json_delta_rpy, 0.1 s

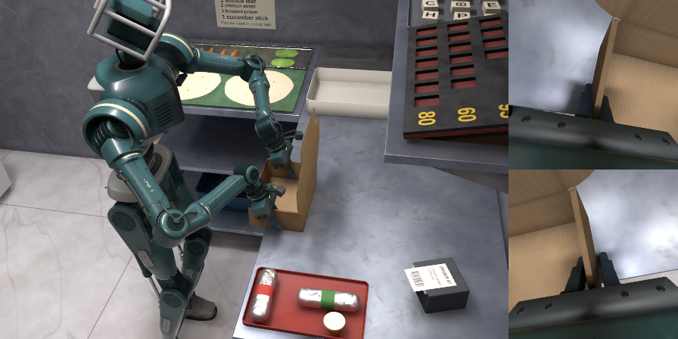R 479 -131 902, 43 0 -90, -1 -100 -1, 24. L 484 115 902, 43 -1 -90, -3 -100 0, 6. Base. Camera 768 -1356 2128, -22 75 -62, 97 23 -6

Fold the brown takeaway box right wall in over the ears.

{"right": {"position": {"x": -0.3, "y": -0.5, "z": 17.1}, "rotation": {"roll": -0.2, "pitch": 0.0, "yaw": 0.0}}, "left": {"position": {"x": 0.0, "y": -0.1, "z": 5.5}, "grip": 0.05}}
